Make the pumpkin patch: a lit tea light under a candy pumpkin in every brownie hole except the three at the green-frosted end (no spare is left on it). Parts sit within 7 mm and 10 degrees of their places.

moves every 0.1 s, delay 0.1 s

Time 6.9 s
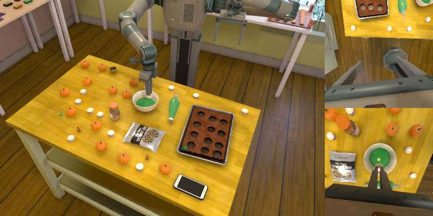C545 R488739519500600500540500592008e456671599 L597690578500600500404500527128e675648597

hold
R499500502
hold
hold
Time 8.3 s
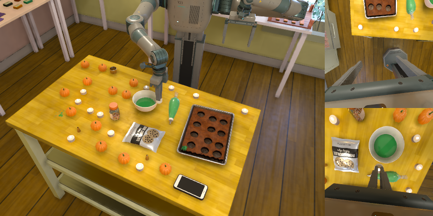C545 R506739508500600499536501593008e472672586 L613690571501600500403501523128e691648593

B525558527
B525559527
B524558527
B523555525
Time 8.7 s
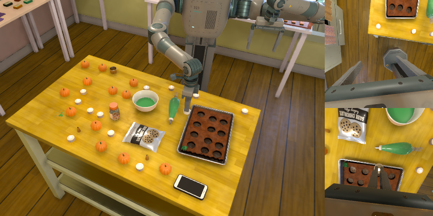C545 R544739488500600500528501596008e503671564 L645690560500600500401500515128e721648588

B521549523
B517541519
B513531515
B509521510
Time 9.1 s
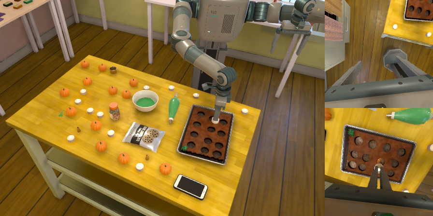C545 R578739474499600500521501598008e531671547 L674690552500600500400500508128e746648586

B505509505
hold
hold
hold
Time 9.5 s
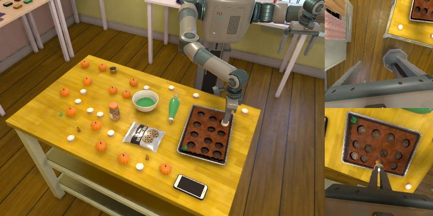C545 R586739471499600499519501598008e538671543 L681690551500600500400500507128e753648585

hold
hold
hold
hold
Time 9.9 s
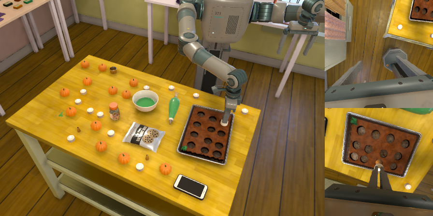C545 R586739471500600499519501598008e539672543 L681690551500600500400500507128e753648586

hold
hold
hold
hold
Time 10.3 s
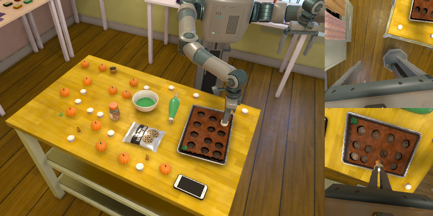C545 R586739471500600499520501598008e538672543 L680690551500600500400500507128e753648586

R500508502
R499518502
R499532502
R499540502
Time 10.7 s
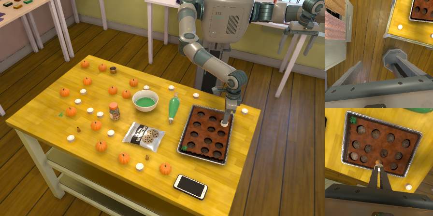C545 R586741471500600499519501598008e538673543 L681690551500600500400500507128e753648586

R499542501
R500539502
R500530502500500499500
R500523502
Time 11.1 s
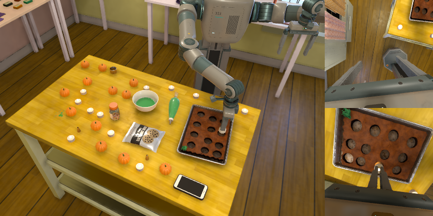C545 R586755471500600500520500598008e539680543 L680690551500600500400500507128e753648586

R499514501
R499509502500500500500
R499504502
R499501502500500500514
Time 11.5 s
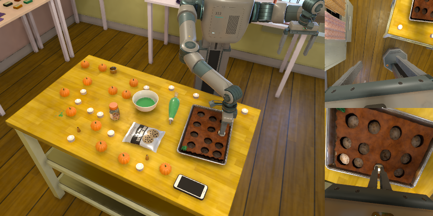C545 R586762471500600500520500598008e540684543 L680690551500600500400500507128e753648586

hold
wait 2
R499498502
R499491502
R501483503
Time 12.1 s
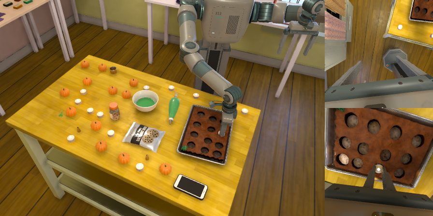C545 R586762471500600500520500598022e541685543 L680690551500600500400500507128e753648586

R508475511
R518472522500500500503
R529475534
R537480542
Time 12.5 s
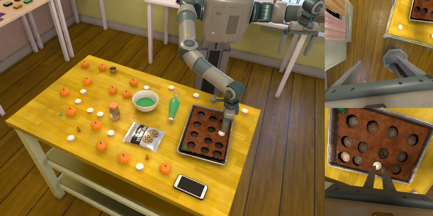C545 R589756474500600500520500598025e538681543 L680690551500600500400500507128e753648586

R542486547
R544491549
R544494549
R544497549
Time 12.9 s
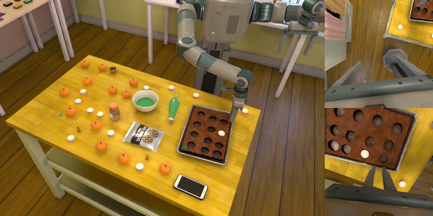C545 R602750488500600499520501598025e536678543 L681690551500600500400500507128e753648586

R544501549
R543505548
R540510544
R535513539
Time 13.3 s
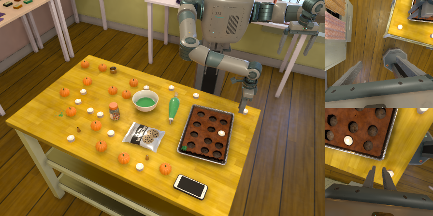C545 R617751504500600500520500598025e541678543 L681690551500600500400500507128e753648586

R525516529
R516517520
R508512511
R503506505
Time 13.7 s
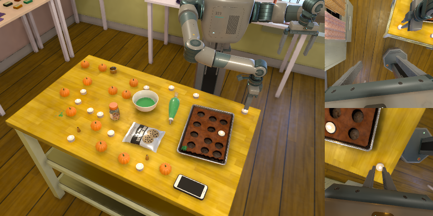C545 R627756514500600500520500598025e547682543 L681690551500600500400500507128e753648586

hold
hold
hold
R498507501
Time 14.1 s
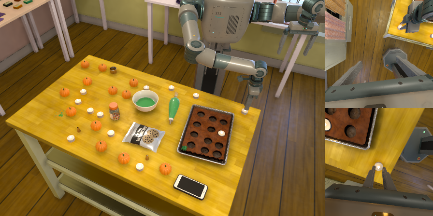C545 R628758515500600500520500598025e547683543 L680690551500600500400500507128e753648586

R498514501
R498516501
R498512501
R499506501
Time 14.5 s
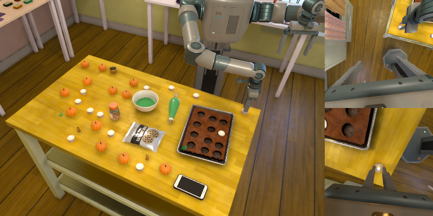C545 R628762515500600500520500598025e547685543 L680690551500600500400500507128e753648586

hold
R499500501
R499499501500499500483
hold
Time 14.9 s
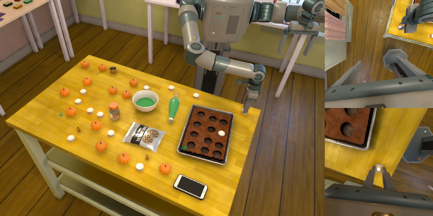C545 R627763515500600500520500598025e547686543 L681690551500600500400500507128e753648586

R499499501
R499499501499500500497
R499498501
R498490501
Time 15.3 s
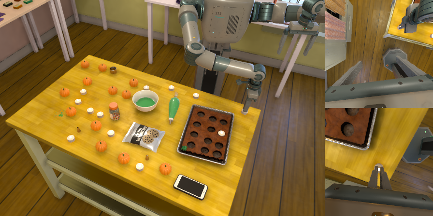C545 R627763515500600500519500598008e547686543 L681690551500600500400500507128e753648586

R496481499
R487471493
R476466485
R461468476
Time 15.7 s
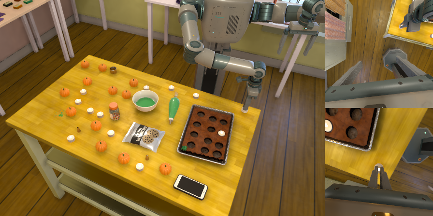C545 R625757514500600499519501598008e546683543 L681690551500600500400500507128e753648586

R450474469
R443484465
R442492463
R445501465
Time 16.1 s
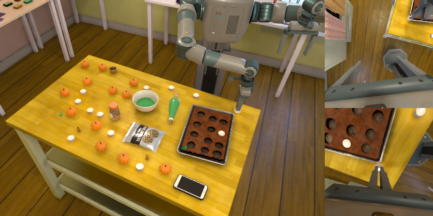C545 R610749503500600500519500598008e535678543 L680690551500600500400500507128e753648586

R451507469
R463513477
R475515485
R487512493
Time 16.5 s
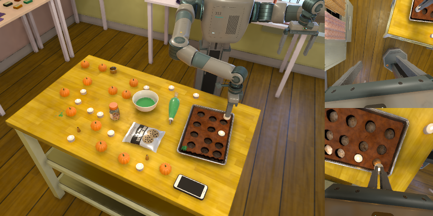C545 R595752493500600500519500598008e527678544 L680690551500600500400500507128e753648586

R494507498
hold
hold
hold
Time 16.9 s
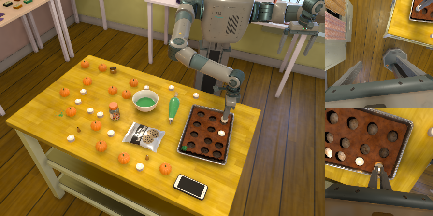C545 R593755491500600500519500598008e526680544 L681690551500600500400500507128e753648586

R499507502
R499514502
R499518502
R499516501
R499511501
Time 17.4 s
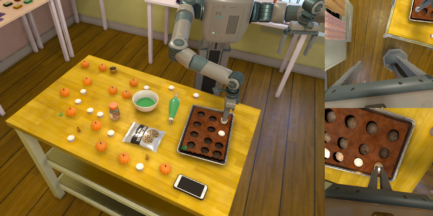C545 R592759491500600500519500598008e526683545 L680690551500600500400500507128e753648586

R499507502
R499503502
R499502501500500500514
R499500501
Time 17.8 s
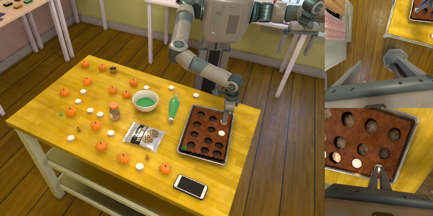C545 R592762491500600500519500598008e526684545 L680690551500600500400500507128e753648586

hold
hold
R499497501
R499490502
R498482504
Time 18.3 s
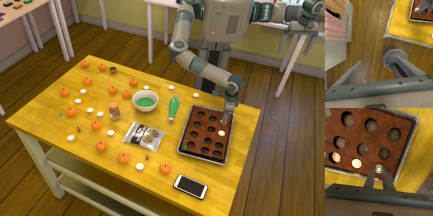C545 R592762491500600500519500598022e526684545 L681690551500600500400500507128e753648586

R491475515
R483473528500500500503
R474476542
R469481552
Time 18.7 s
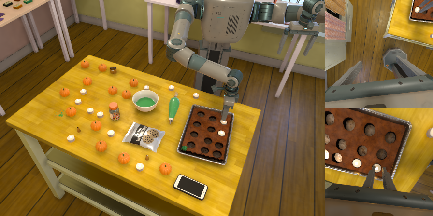C545 R590756495500600499519501598025e521681545 L681690551500600500400500507128e753648586

R466487559
R465491561
R464495562
R464498562
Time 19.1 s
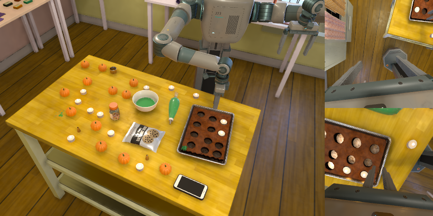C545 R578750515500600499519501598025e499678553 L680690551500600500400500507128e753648586

R464502562
R464506561
R467510557
R471514551e468507524
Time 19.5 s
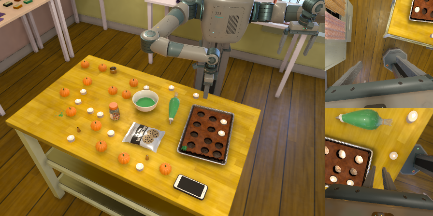C545 R568750532500600499519501598025e487678559 L680690551500600500400500507128e753648586

R478517538
R486518525
R493513514
hold
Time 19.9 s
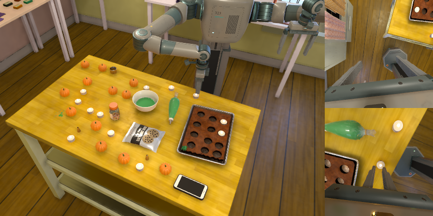C545 R560755546500600499519501598025e478681567 L680690551500600500400500507128e753648586

hold
hold
hold
R499507501
R498515501500501500500
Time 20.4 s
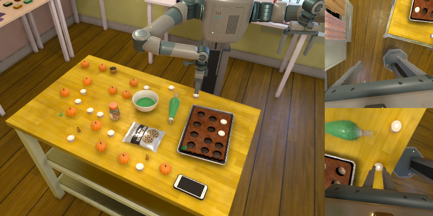C545 R559757547500600500519500598025e477683567 L680690551500600500400500507128e753648586

R498517501
R499513500
R500507501
R500503501
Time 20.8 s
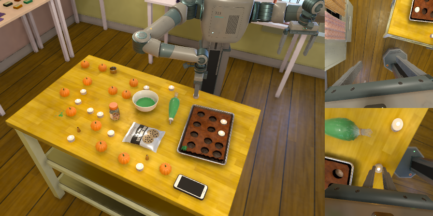C545 R559762547500600500520500598025e477685568 L680690551500600500400500507128e753648586

hold
R499500501500500500482
hold
hold
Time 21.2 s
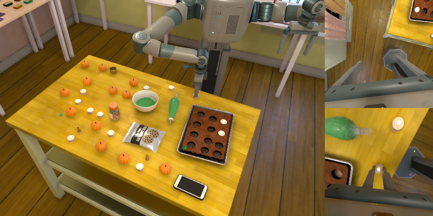C545 R559763547500600500520500598020e477686568 L680690551500600500400500507128e753648586

hold
R500498501
R500490500
R501481497
R505471487
